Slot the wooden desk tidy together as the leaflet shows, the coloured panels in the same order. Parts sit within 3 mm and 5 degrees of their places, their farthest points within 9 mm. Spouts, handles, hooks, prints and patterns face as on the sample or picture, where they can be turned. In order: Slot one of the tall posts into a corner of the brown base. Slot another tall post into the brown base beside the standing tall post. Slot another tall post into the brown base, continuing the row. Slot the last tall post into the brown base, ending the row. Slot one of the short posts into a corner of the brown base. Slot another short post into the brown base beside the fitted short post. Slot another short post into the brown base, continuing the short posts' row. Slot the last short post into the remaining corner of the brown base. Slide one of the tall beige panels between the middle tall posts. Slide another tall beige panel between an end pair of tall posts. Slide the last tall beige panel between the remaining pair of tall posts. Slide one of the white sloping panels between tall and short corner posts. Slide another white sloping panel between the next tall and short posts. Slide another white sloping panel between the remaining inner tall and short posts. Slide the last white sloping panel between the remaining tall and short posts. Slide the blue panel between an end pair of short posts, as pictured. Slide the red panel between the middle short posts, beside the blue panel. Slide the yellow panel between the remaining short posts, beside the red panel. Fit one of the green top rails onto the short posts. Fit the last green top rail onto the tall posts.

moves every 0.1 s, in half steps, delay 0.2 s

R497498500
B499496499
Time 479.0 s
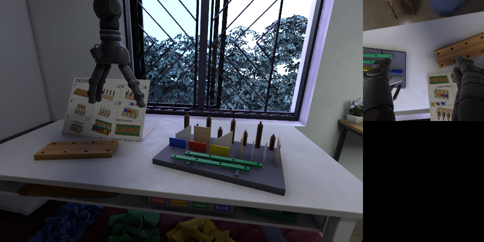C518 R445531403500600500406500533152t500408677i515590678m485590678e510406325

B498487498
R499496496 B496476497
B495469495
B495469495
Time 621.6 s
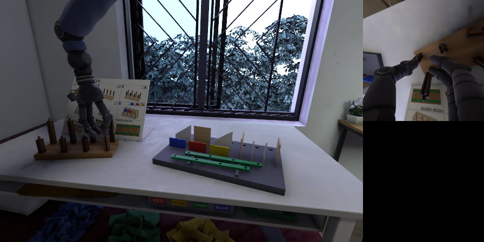C518 R420564419519598491411521540027t500474677i515524678m485524678e482426376

R500506494
R502502493t500498501
R503498495
R502494496
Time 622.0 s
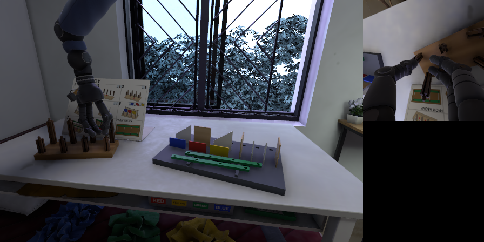C518 R421564419518598491410521539027t500475677i515524678m485524678e483426376

R499490496
R497486497
R500480500t500500499
R506476500501496502500t500502499
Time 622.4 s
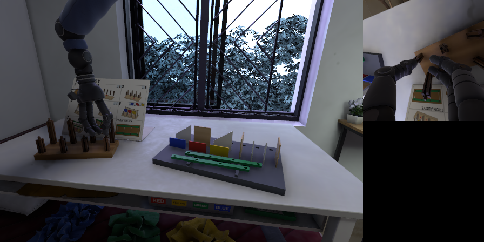C518 R421562419518598491410520540029t500472678i515524678m485524678e484425375

R523470502501488502500e518476479
R540466503501480502500t500506500i500495500m500495500e532470467
R556468504501474504500t500506500e541472456
R569474506501468504500t500503500i500498500m500498500
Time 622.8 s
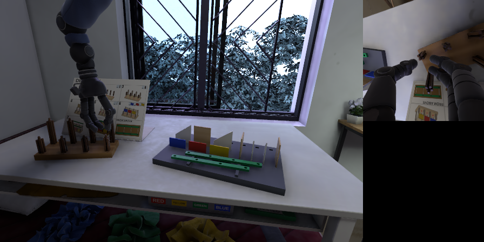C518 R426557419517598493407519532026t500475677i515523678m485523678e488420370

R576482508501464504500t500504498i500497499m500497499
R576484508501464504500t500501500i500499500m500499500
R577490507501464504500t500504499i500497499m500497499
R576490508501464504500t500506499i500496499m500496499e548494445
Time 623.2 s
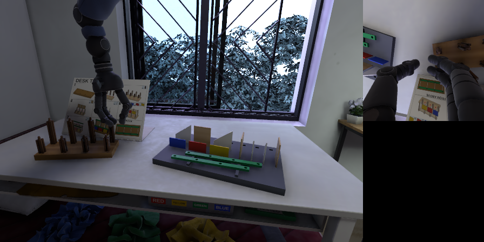C518 R441554421514599498401515509016t500480676i515519678m485519678e499416359

R576490508501464504500t500500501i500499500m500499500e542492448
R576490508501464504500t500498501
R577492507500464506500e545512448
R577492507498464504500e551530445
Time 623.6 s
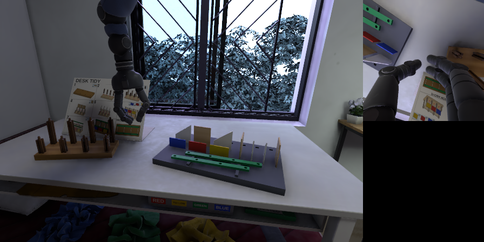C518 R458552423511599501402511482013t500482677i515517678m485517678e508414347

R576492508498464504500e542530453
R576494505498464504500
R576492508500462503500
R576490508500462503500e523516469
